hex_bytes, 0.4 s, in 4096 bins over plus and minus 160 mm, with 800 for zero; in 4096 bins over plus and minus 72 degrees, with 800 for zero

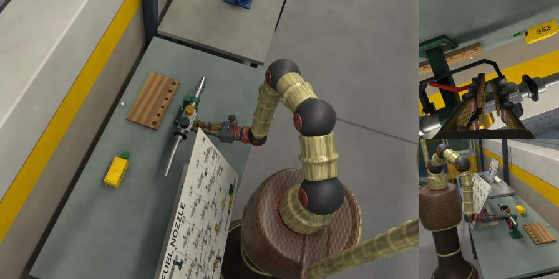R 71 1423 785, -95 21 23, -28 -30 -91, 13. Base. Camera 1556, 8 89 45, 100 -9 0

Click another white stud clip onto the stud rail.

7E880884D800800800F1A800800800
